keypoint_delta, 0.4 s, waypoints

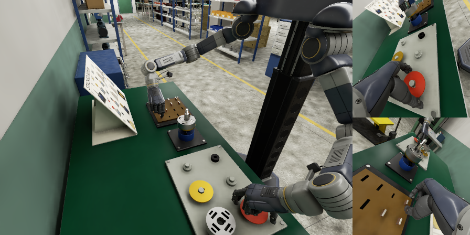R -87 524 782, 0 100 0, 36 0 -93, 14, tips 15 27 124, 15 67 125, 6 44 74, -10 40 66, -21 39 60. L 233 545 287, 0 100 0, 81 0 -59, 92, tips 15 7 125, 24 -100 126, 6 -100 125, -10 -40 66, -22 -39 60. Base. Camera 564, -1 58 82, 100 1 0

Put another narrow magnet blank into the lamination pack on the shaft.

R500516500504501490497501509t500507500i500492500m500500500r500500499l500500500 L500500500496500503504500497t500500500i500501500m500499500r500500500l501500499 B500500500
